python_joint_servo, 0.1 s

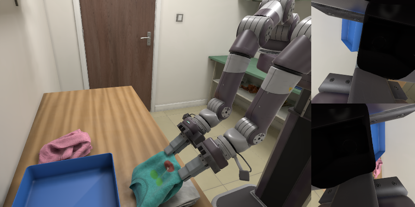R joints -22 68 35 58 24 -37 -97, 633 -19 905, 82 6 -57, 57 -1 82, 6. L joints -13 69 29 68 7 -42 -88, 635 80 906, 82 -10 -57, -57 0 -82, 4. Torso joints 863. Base. Camera 876 396 1326, -36 -82 -45, -93 38 5
right.servo_j([-0.381, 1.182, 0.610, 1.006, 0.423, -0.641, -1.688])
right.gripper.move(0.006)
left.servo_j([-0.221, 1.196, 0.506, 1.195, 0.130, -0.727, -1.543])
left.gripper.move(0.004)
torso.move(0.863)
base.move(0.000, 0.000, 0.000)

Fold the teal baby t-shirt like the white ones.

right.servo_j([-0.394, 1.198, 0.629, 1.007, 0.422, -0.675, -1.671])
right.gripper.move(0.007)
left.servo_j([-0.225, 1.212, 0.526, 1.198, 0.130, -0.766, -1.537])
left.gripper.move(0.001)
